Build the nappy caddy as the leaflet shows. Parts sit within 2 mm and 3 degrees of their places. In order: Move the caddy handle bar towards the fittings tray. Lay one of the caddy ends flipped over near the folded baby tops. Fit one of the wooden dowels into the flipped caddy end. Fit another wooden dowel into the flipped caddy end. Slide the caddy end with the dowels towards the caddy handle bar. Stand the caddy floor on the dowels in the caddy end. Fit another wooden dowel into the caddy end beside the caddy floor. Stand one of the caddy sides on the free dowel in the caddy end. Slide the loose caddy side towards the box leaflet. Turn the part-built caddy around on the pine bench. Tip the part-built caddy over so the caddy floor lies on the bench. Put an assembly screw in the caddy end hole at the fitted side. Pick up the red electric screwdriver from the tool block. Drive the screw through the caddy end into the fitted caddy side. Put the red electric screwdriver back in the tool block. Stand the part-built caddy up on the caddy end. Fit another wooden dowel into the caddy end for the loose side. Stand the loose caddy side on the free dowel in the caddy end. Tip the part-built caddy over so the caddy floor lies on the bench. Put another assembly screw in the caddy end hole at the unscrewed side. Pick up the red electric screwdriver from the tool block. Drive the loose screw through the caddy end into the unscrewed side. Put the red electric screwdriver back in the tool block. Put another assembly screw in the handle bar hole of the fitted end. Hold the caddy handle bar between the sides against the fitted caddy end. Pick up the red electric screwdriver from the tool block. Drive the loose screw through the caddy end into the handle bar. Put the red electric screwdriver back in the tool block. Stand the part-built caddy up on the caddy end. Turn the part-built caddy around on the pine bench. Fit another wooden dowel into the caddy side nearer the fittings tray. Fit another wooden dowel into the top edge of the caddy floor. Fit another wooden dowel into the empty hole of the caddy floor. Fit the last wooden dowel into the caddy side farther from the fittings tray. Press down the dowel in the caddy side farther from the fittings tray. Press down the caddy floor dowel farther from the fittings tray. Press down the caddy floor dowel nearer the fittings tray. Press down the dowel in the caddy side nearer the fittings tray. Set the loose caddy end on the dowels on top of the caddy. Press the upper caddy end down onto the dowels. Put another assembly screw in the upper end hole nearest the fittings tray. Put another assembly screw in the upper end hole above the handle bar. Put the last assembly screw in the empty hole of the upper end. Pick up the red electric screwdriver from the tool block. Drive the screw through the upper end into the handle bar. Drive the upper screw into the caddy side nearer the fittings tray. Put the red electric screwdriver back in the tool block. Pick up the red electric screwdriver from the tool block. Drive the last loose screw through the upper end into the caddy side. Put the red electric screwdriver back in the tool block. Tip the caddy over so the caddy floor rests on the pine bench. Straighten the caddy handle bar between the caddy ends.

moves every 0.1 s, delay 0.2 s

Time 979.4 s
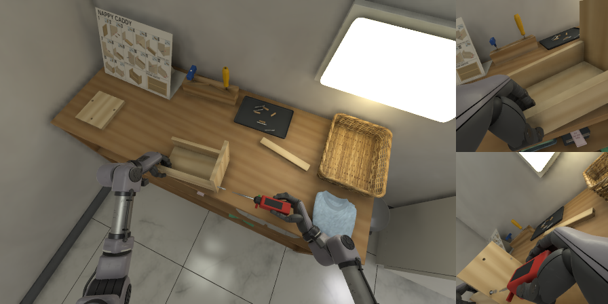C566 R540687277406510531531500595035t517518625i522568626m505568625r487567621l469562609e584641171 L433693314527596491467500406019t515472624i522438625m505439626r488438621l469437610e420651216 E500566

R500500500 Lt500496500i499505500r500504500l501507500
Lt500496500i500500499r500499500l501506499
Lt501491498i500506498m500503499r500501500l500502499
Lt503473489i499515493m500508496r500504499
Lt505460478i498525489m500513494r501506498
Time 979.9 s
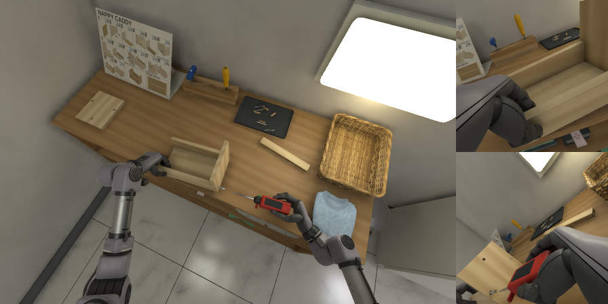C566 R540688277406510531531500595035t515518625i522568626m505568625r487568621l469562609e584641171 L433693314527596491467500406013t515468625i521441626m505440626r488441622l471447609e420651216 E500566

Lt506457474i498527487m500514493r501508497
Lt506457474i498528486m500515493l500501500
hold
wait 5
L499500501
hold
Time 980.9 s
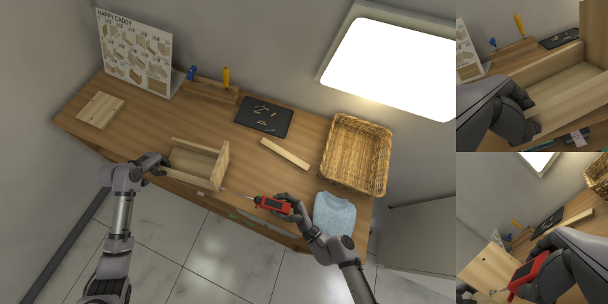C566 R540688277406510531531500595035t515518625i522568626m505568625r487568621l469562609e584641171 L434693314527596491467500406009t515465624i521442625m505441625r488441622l471447609e420651216 E500566

hold
R496502504501500502500
R491504507501499504500
R489505508501498504500
R491503506501498503500
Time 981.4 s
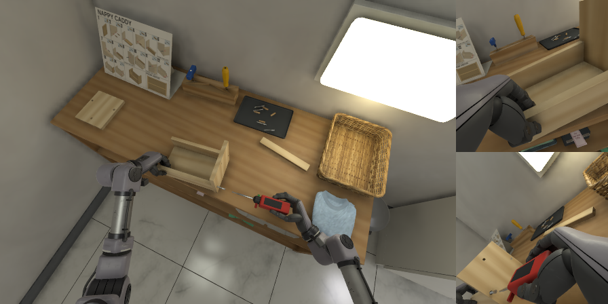C566 R538688278405507531531500595035t515518625i522568626m505568625r487568621l469562609e582643173 L433693314527596491467500406009t515465624i521442625m505441625r488441622l471447609e420651216 E500566

R496502503501499502500
R498500502 Lt508458474r501509496
hold
hold
hold
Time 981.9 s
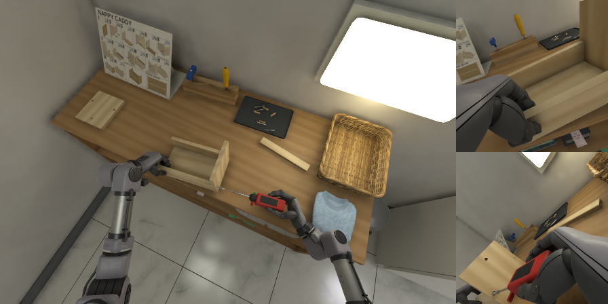C566 R536689280404504529529500596035t515518625i522568626m505568625r487568621l469562609e579645175 L433693314527596491467500406009t515465623i521442625m505442625r488441622l471447609e420651216 E500566

R499499500
R497498500
R496498501r500494499
R496499501
hold
hold
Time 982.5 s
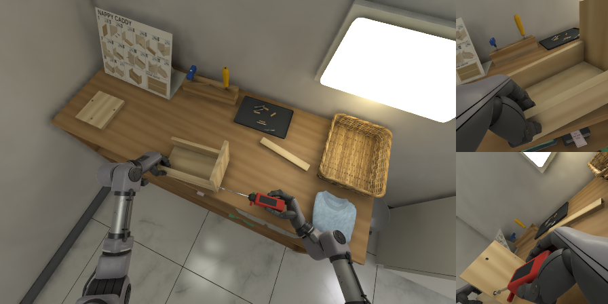C566 R535689280404504529529500596035t515518625i522568626m505568625r487568621l469562609e578645175 L433693314527596491467500406009t515465623i521442625m505442625r488442621l471447609e420651216 E500566

hold
R499500501
hold
R498499501
R498499500
R498500501
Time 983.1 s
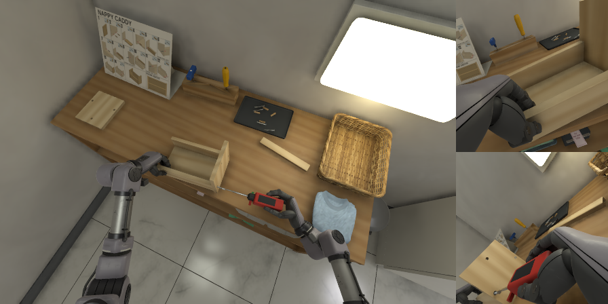C566 R534689280404504529529500596035t515518625i522568626m505568625r487568621l469562609e577646175 L433693314527596491467500406009t515465623i521442625m505442625r488442621l471447609e420651216 E500566

R498501501
hold
R498501501 Lt508458475m500514494
R498500500
R497500500
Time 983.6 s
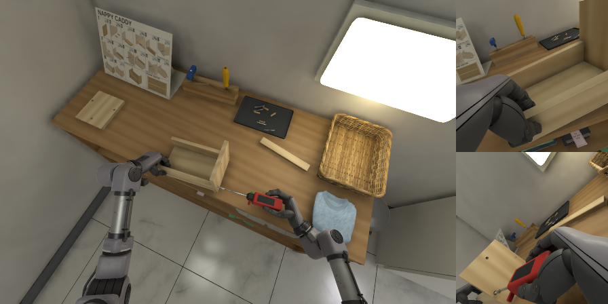C566 R534689281404504529529500596035t515518625i522568626m505568625r487568621l469562609e576646175 L433693314527596491467500406009t515465623i521442625m505442625r488442621l471447609e420651216 E500566

hold
R499499502
hold
R498498501
R498499500
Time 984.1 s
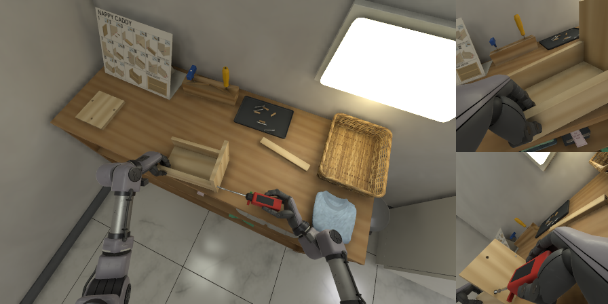C566 R533689281404504529529500596035t515518625i522568626m505568625r487568621l469562609e576646175 L433693314527596491467500406009t515465623i521442625m505442625r488442621l471447609e420651216 E500566

hold
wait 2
R498499501
R496499501
R495499502
R495500502
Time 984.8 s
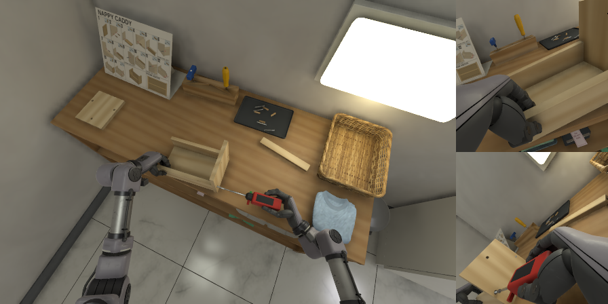C566 R533689281404504529529500596035t515518625i522568626m505568625r487568621l469562609e575646175 L433693314527596491467500406009t515465623i521442625m505442625r488442621l471447609e420651216 E500566

R495499502
R494499502
R494498501
R494498501499501500500t510550479i498475491r500492498
R494497500
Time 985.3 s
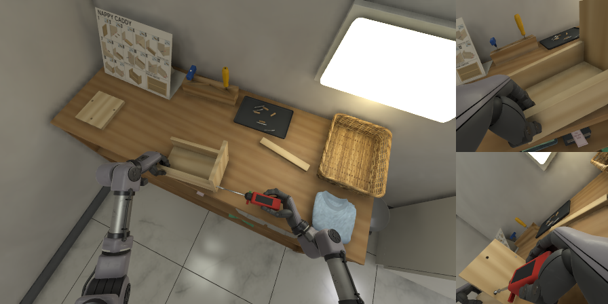C566 R532689281404504529529500596035t512518624i522567625m505569625r487570622l469562609e575647175 L433693314527596491467500406009t515465623i521442625m505442626r488442621l471447609e419651216 E500566

R494496499499501499500
R493496500
R493496500500501499500t511550479r500492498
hold
R494498501
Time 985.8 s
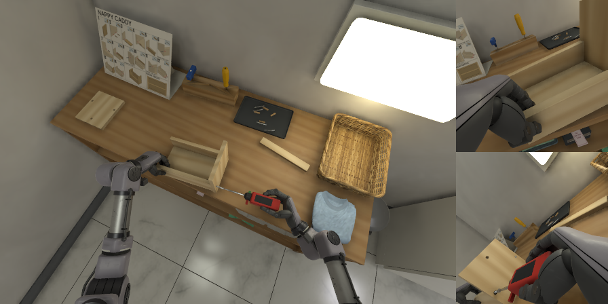C566 R531688281405506531531500595035t513518624i522567625m505569625r487570622l469562609e574646173 L433693314526596491467500406008t515465623i521442625m505442626r488442621l471447609e419651216 E500566

R494499501499500501500
hold
R494499502
R494499502
hold
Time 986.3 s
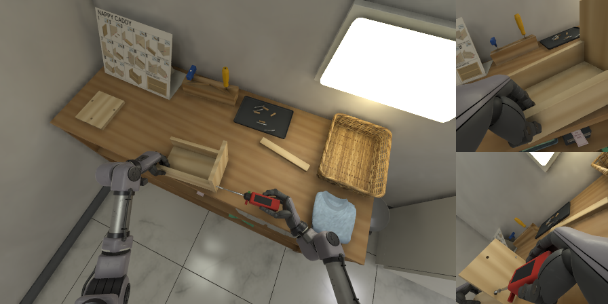C566 R531688281405507531531499595035t514518624i522567625m505568625r487569621l469562609e573646172 L433693314526596491467500406009t515465623i521442625m505442626r488442621l471447609e419651216 E500566

Rt511550478r500493498
hold
hold
hold
hold
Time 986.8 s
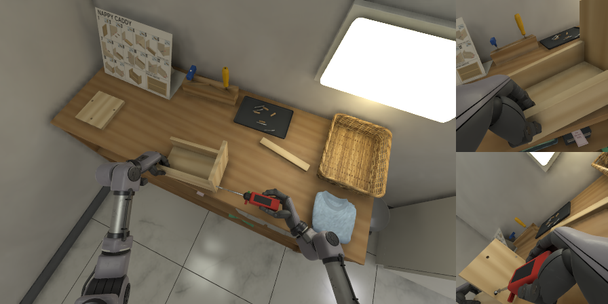C566 R530688281405507531531499595035t515517624i522568626m505568625r487569621l469562609e573646172 L433693314526596491467500406009t515465623i521442625m505442626r488442621l471447609e419651216 E500566

hold
hold
hold
hold
hold
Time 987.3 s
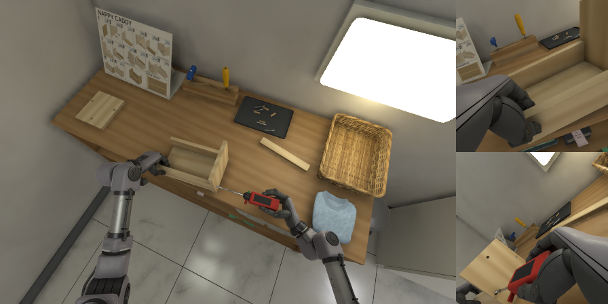C566 R530688281405507531531499595035t515518624i522568626m505568625r487569621l469562609e573646173 L433693314526596491467500406009t515465623i521442625m505442626r488442621l471447609e419651216 E500566

hold
hold
hold
L503500498503500499500
L502500498507500497500
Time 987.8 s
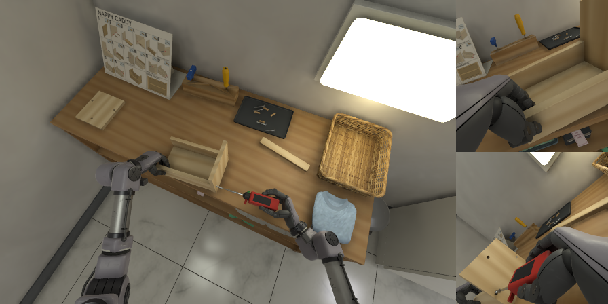C566 R530688281405507531531499595035t515518624i522568626m505568625r487569621l469562609e573646173 L433693314526596491467500406009t515465623i521442625m505442626r488442621l471447609e419651216 E500566

L502500497510500496500
L502500498512499496500
L502500498512499496500
L502500498513499495500t508460477m500515492
L503500499512500495500
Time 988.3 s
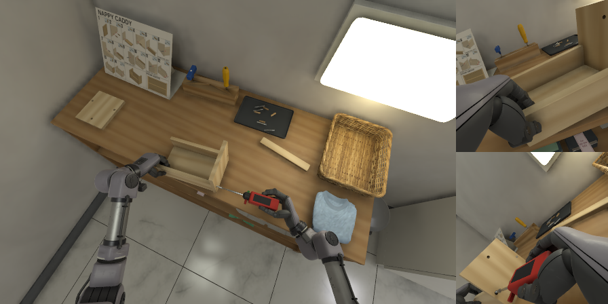C566 R530688281405507531531499595035t515518624i522567626m505568625r487569621l469562609e573646173 L433693314531595504467514407008t515464623i521441626m505441626r488441622l471447609e416651209 E500566

L503500500511500496500
L503500500509499497500i497530484m500516491r501510495
L503499500507499497500
hold
L503499501t506462479i497531484
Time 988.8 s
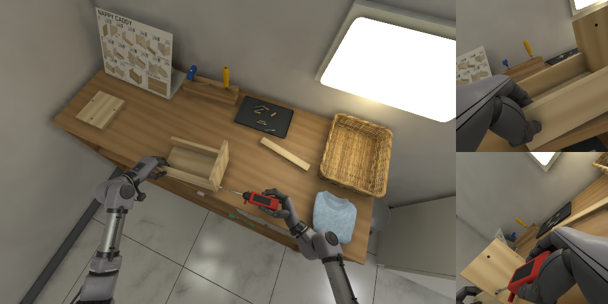C566 R530688281405507531531499595035t515518624i522567626m505568625r487569621l469562609e573646173 L433694314536591519469531410008t516463623i522440626m505441626r488441622l471447609e412650203 E500566

hold
hold
hold
hold
Rt511550478r500494499
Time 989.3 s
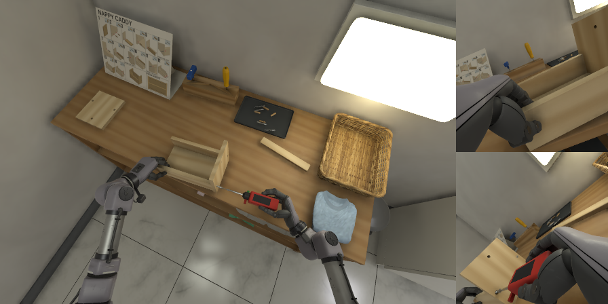C566 R529688281405507531531499595035t514518624i522567626m505568625r487569621l469562609e573646173 L433694314537591520469532411008t516463623i522440626m505441626r488441622l471447609e412650203 E500566

hold
hold
hold
hold
hold
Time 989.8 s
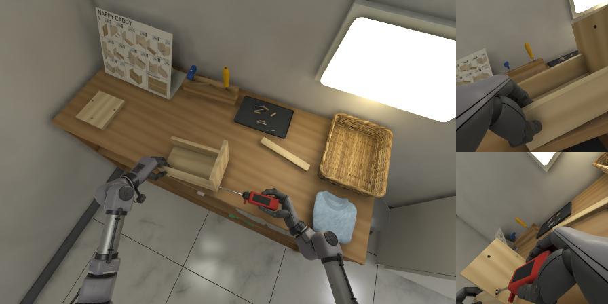C566 R529688281405507531531499595035t514518624i522567626m505568625r487570621l469562609e572646173 L433694314537591520469532411008t516463623i522440626m505441626r488441622l471447609e412650203 E500566

hold
Rt512550478r500493498
Lt505463480i497532484r501511495
hold
hold
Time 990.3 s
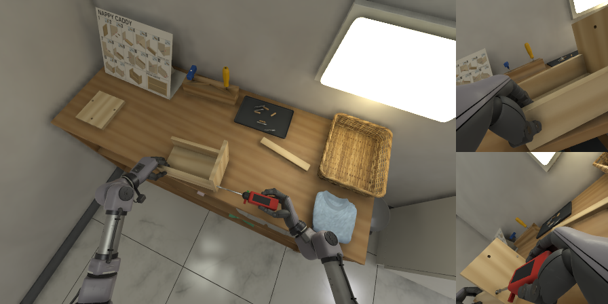C566 R529688281405507531531499595035t515518624i522568626m505568625r487569621l469562609e572646173 L433694314537591520469532411008t516463623i522440626m505441626r488441622l471447609e412650203 E500566

hold
hold
Li497532483m500517490
hold
hold
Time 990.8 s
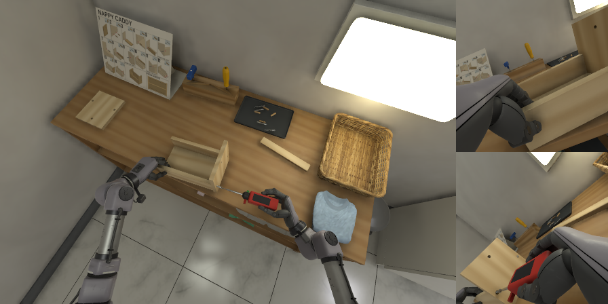C566 R529688281405507531531499595035t515518624i522568626m505568625r487569621l469562609e572646173 L433694314537591520469532411008t516463623i522440626m505441626r488441622l471447609e412650203 E500566

hold
hold
hold
hold
Lt505464481
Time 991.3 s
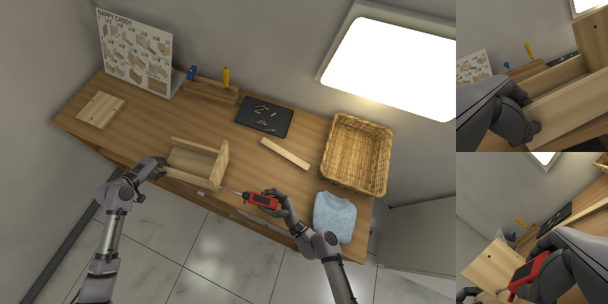C566 R529688281405507531531499595035t515518624i522568626m505568625r487569621l469562609e572646173 L433694314537591520469532411008t516463623i522440626m505441626r488441622l471447609e412650203 E500566

R499500501
R497500501
R496500502
Ri498474490r499494499
hold
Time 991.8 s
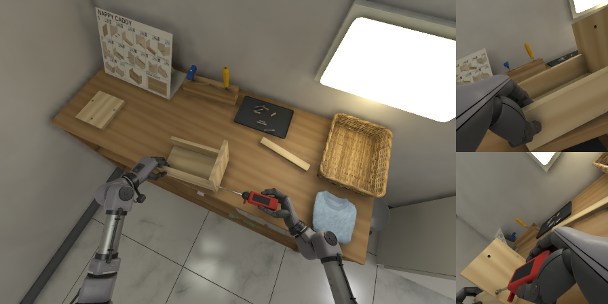C566 R529688281405507531531499595035t516518625i522568626m505568625r487569621l469562609e572647173 L433694314537591520469532410008t516463623i522440626m505441626r488441622l471447609e412650203 E500566

hold
hold
R496499502
hold
R495499502
hold
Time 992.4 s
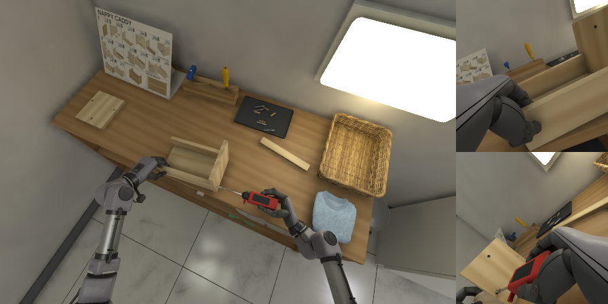C566 R529688281405507531531499595035t515517624i522568626m505568625r487569621l469562609e572647173 L433694314537591520469532410008t516463623i522440626m505441626r488441622l471447609e412650203 E500566

hold
hold
hold
R496500501 Lm500518489
hold
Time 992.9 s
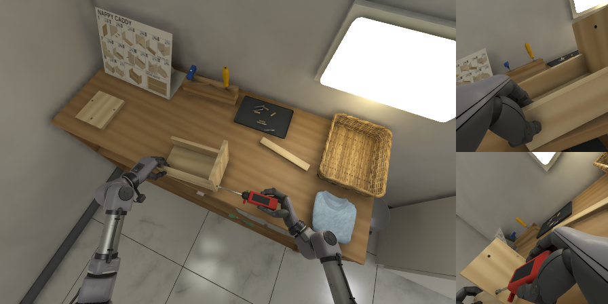C566 R529688281405507531531499595035t515517624i522567625m505568625r487569621l469562609e571647173 L432694314537591520469532410008t516463623i522440626m505441626r488441622l471447609e412650203 E500566

hold
L503499500504499499500
L503499500505499498500
hold
hold
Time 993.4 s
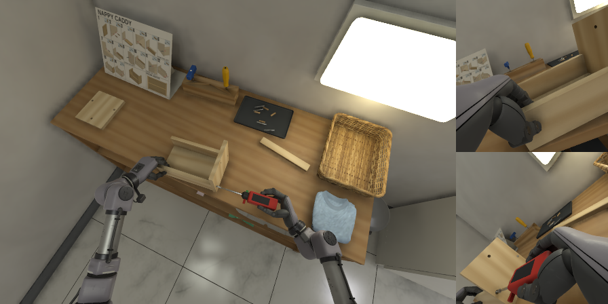C566 R529688281405507531531498595035t515517624i522567626m505568625r487569621l469562609e571647173 L433694314537590521469533411008t516464623i522440626m505441626r488441622l471447609e412650203 E500566

hold
hold
hold
hold
hold
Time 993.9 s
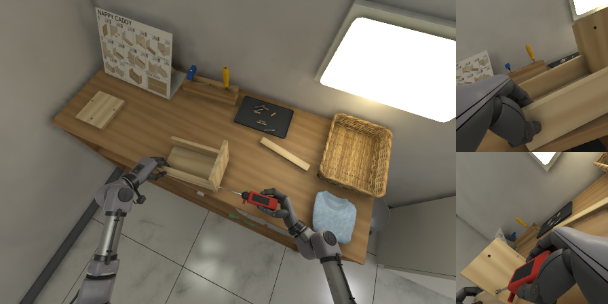C566 R529688281405507531531498595035t515517624i522567625m505568625r487569621l469562609e571647173 L433694314538590522470534411008t516464623i522440626m505441626r488441622l471447609e412650202 E500566

hold
hold
hold
hold
hold
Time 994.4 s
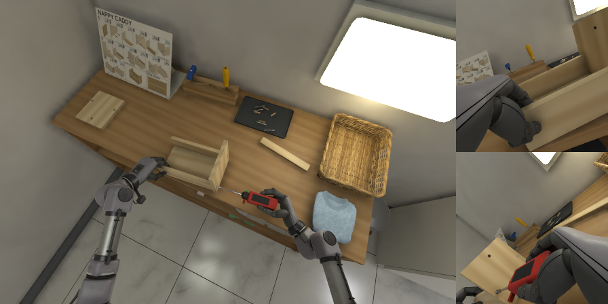C566 R528688281405507531531498595035t515517624i522567625m505568625r487569621l469562609e571647173 L433694314538590522470534411008t516464623i522440626m505441626r488441622l471447609e412650202 E500566

hold
hold
hold
hold
hold
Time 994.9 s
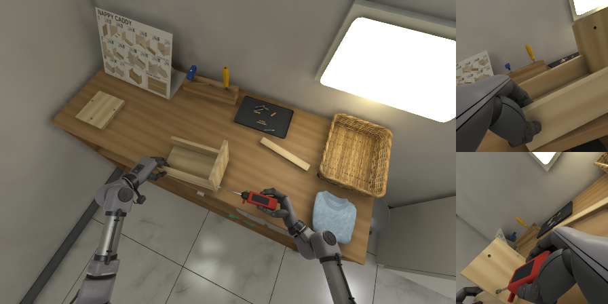C566 R528688281405507531531498595035t515517624i522567625m505568625r487569621l469562609e571647173 L433694314538590522470534411008t516464623i522440626m505441626r488441622l471447609e412650202 E500566

hold
hold
hold
hold
hold
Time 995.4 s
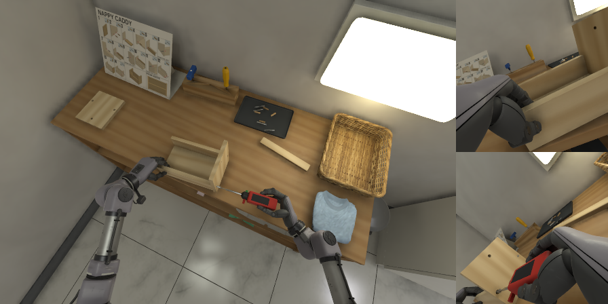C566 R528688281405507531531498595035t515517624i522567625m505568625r487569621l469562609e571647173 L433694314538590522470534411008t516464623i522440626m505441626r488441622l471447609e412650202 E500566

hold
Rt513551477r499493498
hold
hold
Rr499494499
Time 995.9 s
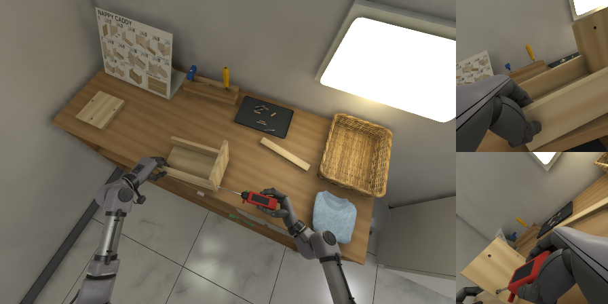C566 R528688281405507531531498595035t515517624i522567626m505568625r487569621l469562609e571647173 L433694314538590522470534411008t516464623i522440626m505441626r488441622l471447609e412650202 E500566

hold
hold
Rr499494498
Rr499493498
Rr499494498
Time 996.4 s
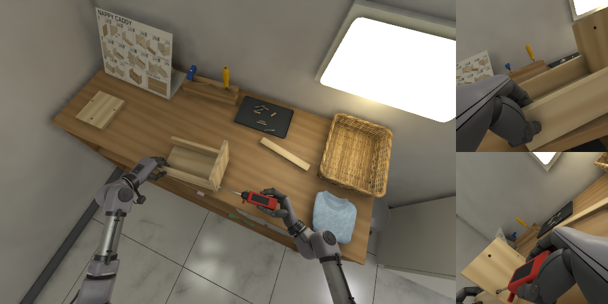C566 R528688281405507531531498595035t516518625i522568626m505568625r487569621l469562609e571647173 L433694314538590522470534411008t516464623i522440626m505441626r488441622l471447609e412650202 E500566

hold
R497500501
R496500502r499494499 Lt504464481
Rt511551477r499495499
hold
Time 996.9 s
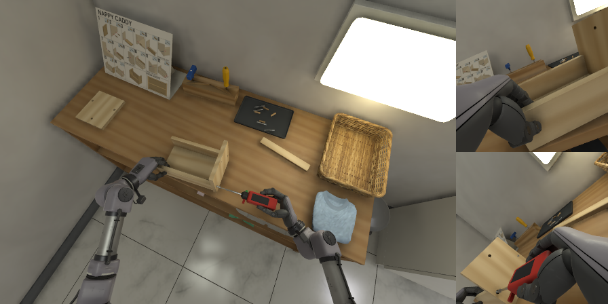C566 R528688281405507531531498595035t516517625i522567625m505568625r487569621l469562609e571647173 L433694314538590522470534411008t516464623i522440626m505441626r488441622l471447609e412650202 E500566

R495500502r499494499
hold
hold
R495499502
hold
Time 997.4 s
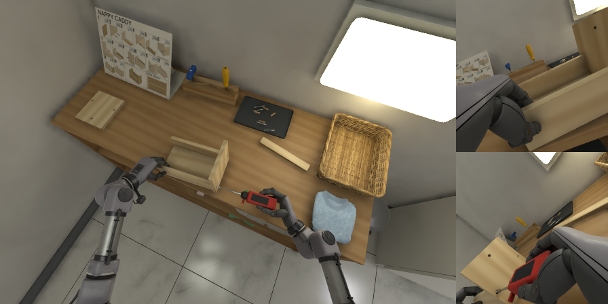C566 R528688282405507531531498595035t515518624i522567625m505568625r487570621l469562609e570647173 L432694314538590522470534411008t515464623i522440626m505441626r488441622l471447609e411650202 E500566

R494499502
R494500502
hold
hold
hold
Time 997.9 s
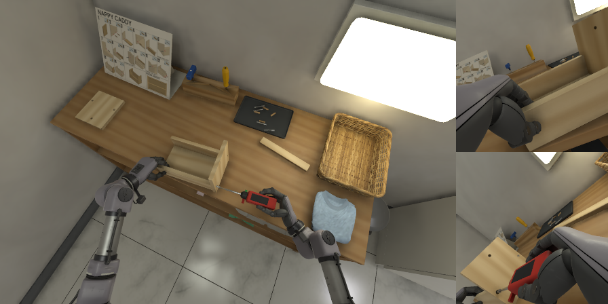C566 R528688282405507531531498595035t514518624i522567625m505568625r487570621l469562609e570647173 L432694314538590522470534411008t515464623i522440626m505441626r488441622l471447609e411650203 E500566

hold
hold
Rt513551477r499493498
R494500502r499493498
Rt514551477r499493498
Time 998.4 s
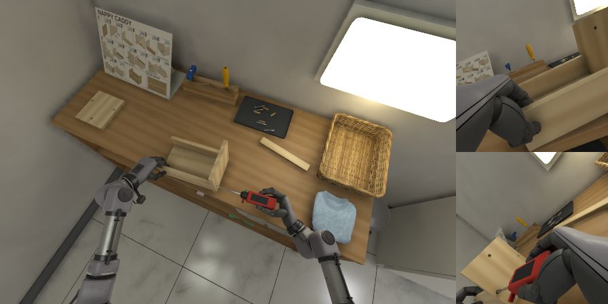C566 R528688282405507531531498595035t514518624i522567625m505569625r487570621l469562609e570647173 L432694314538590522470534411008t515464623i522440626m505441626r488441622l471447609e411650202 E500566

Rr499494499
Rr499494499
Rr499494499
Rr499494499
Rr499494499
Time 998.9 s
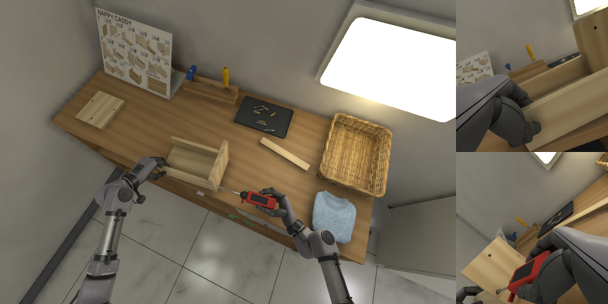C566 R527688282405507531531498595035t515517624i522567625m505568625r487570621l469562609e570647173 L432694314538590522470534411008t515464623i522440626m505441626r488441622l471447609e411650203 E500566

R494500502r499494499
Rr499493498
Rr499493498
Rr499494499
Rr499494499
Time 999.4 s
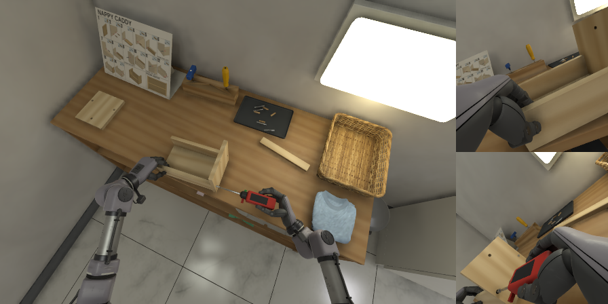C566 R527688282405507531531498595035t515517624i522567625m505568625r487569621l469562609e570647173 L432694314538590522470534411008t515464623i522440626m505441626r488441622l471447609e411650203 E500566

Rr499494499
R494500502r499494498
Rr499494498
Rr499494499
Rr499494499
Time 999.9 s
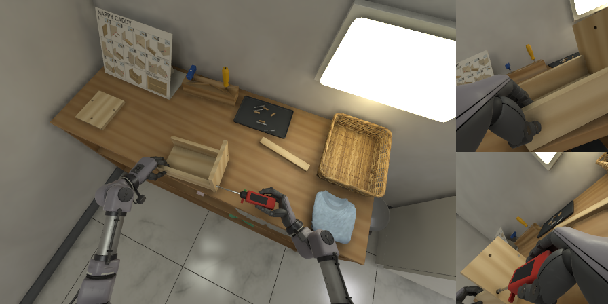C566 R527688282405507531531498595035t515517624i522567625m505568625r487570621l469562609e569647173 L432694314538590522470534411008t515464623i522440626m505441626r488441622l471447609e411650203 E500566

Rr499494499
Rr499494499 L503499500503500499500
Rr499494499
R494500502r499494499
Rr499494499
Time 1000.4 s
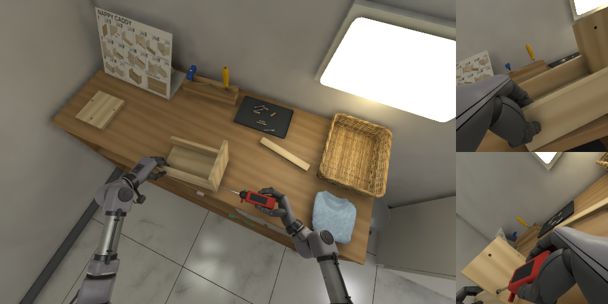C566 R527688282405507531531498595035t515517624i522567625m505569625r487570621l469562609e569647173 L432694314538590522470535411008t515464623i522440626m505441626r488441622l471447609e411650203 E500566

Rr499493499
Rt514551477r499493498
Rr499493498
Rr499493498
R494500502r499493499
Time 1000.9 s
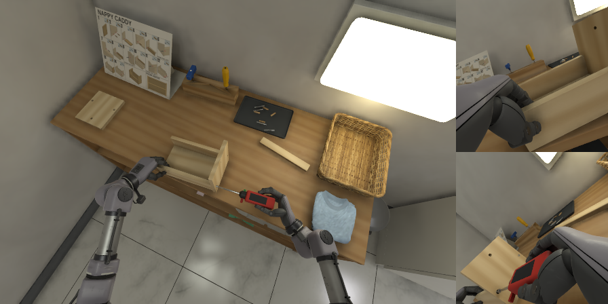C566 R526688282405507531531497595035t514517624i522567625m505569625r487570621l469562609e569647173 L432694314538590522470535411008t515464623i522440626m505441626r488441622l471447609e411650203 E500566

Rt515551477r499494499
Ri498475491r499493499
Rr499493498 Lt506463481
Rr499493498
Rr499493498
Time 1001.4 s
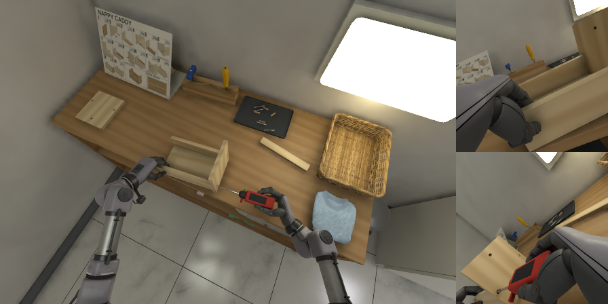C566 R526688282405507531531497595035t514517624i522567625m505569625r487570621l469562609e568648173 L432694314538590522470535411008t515464623i522440626m505441626r488441622l471447609e411650202 E500566

Rr499493499
R495500502r499494499
Rr499493499
R495500502r499493498
Rr499493498 Li497533482
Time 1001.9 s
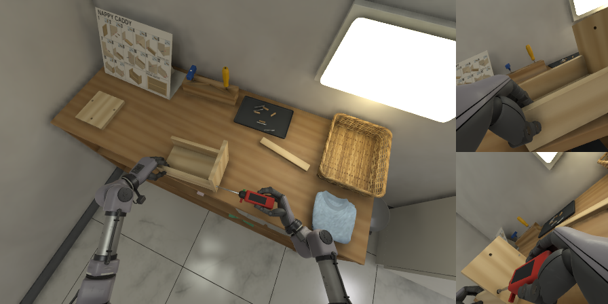C566 R526688282405507531531497595035t514517624i522567625m505569625r487570621l469562609e568648173 L432694314538590522470535411008t515464623i522440626m505441626r488441622l471447609e411650202 E500566

R494500501r499493498
Rr499493499
Rr499494499
Rt516551477r499493499
Rr499493498
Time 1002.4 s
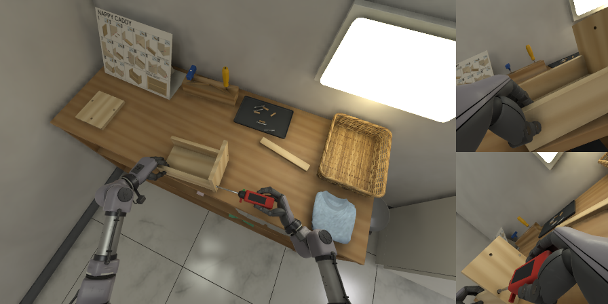C566 R525688282405507531531497595035t514517624i522567625m505569625r487570621l469562609e568648173 L432694314538590522470535411008t515464623i522440626m505441626r488441622l471447609e411650203 E500566

R495501502r499493498
Rr499493498
R495500502t516551476r499494499
R494500502r499494499
Rr499494499
